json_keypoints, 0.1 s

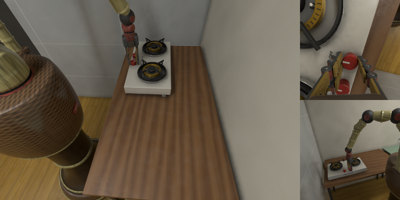R 456 421 895, 0 0 -100, -99 -15 0, 36. Base. Camera 531 -429 1501, 2 64 -77, 100 -6 -3
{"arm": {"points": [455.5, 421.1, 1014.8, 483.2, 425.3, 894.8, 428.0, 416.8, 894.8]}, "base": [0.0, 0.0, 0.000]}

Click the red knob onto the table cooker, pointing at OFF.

{"arm": {"points": [455.7, 421.2, 1014.9, 490.1, 426.3, 894.8, 420.9, 415.6, 895.0]}, "base": [0.0, -0.1, 0.000]}
